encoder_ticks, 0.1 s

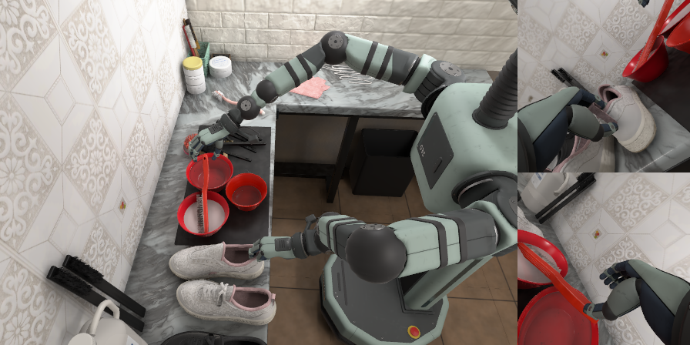R joints 101 25 50 68 3 1 -61, 716 -105 903, 32 23 -92, 81 43 39, 49, tips 13 8 104, 18 70 105, 3 70 105, -10 71 102. L joints 109 25 35 119 35 71 -5, 536 172 835, 48 3 -88, -87 -8 -48, 13, tips 12 -24 104, 19 -48 105, 5 -51 106, -8 -37 47. Torso joints 687. Camera 513 568 1684, 4 -62 -78, -100 -6 0
3199,2333,2614,2817,2078,2055,1359,49,13,8,104,18,70,105,3,70,105,-10,71,102,3287,2327,2442,3406,2451,2854,1991,13,12,-24,104,19,-48,105,5,-51,106,-8,-37,47,687

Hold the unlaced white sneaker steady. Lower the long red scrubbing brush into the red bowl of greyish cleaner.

3265,2376,2608,2911,2105,2076,1368,50,13,8,104,18,70,105,3,70,105,-10,71,102,3294,2357,2482,3425,2500,2851,1994,17,12,-21,105,19,-51,105,5,-55,106,-8,-37,47,687
